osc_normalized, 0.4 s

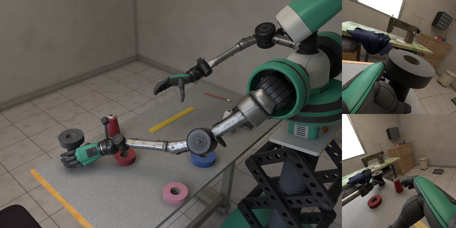R 534 210 935, -25 79 -57, 89 41 18, 96, tips 15 -17 120, 21 110 121, 4 111 123, -12 112 119, -28 110 99. L 664 642 791, 85 8 -52, 2 -99 -12, 78, tips 15 0 125, 21 -92 126, 4 -93 125, -13 -94 122, -28 -92 108. Camera -307 1108 1615, 57 -62 -53, -73 -68 1

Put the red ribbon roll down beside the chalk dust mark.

[0.046, -0.027, -0.006, 0.005, -0.016, 0.014, -1.00, 0.000, 0.000, 0.000, 0.000, 0.000, 0.000, 0.000, 0.000, 0.000, 0.000, 0.000, 0.000, 0.000, 0.000, 0.000, -0.136, -0.002, 0.020, 0.000, 0.000, 0.000, -0.78, 0.000, 0.000, 0.000, 0.000, 0.000, 0.000, 0.000, 0.000, 0.000, 0.000, 0.000, 0.000, -0.001, -0.011, -0.003]
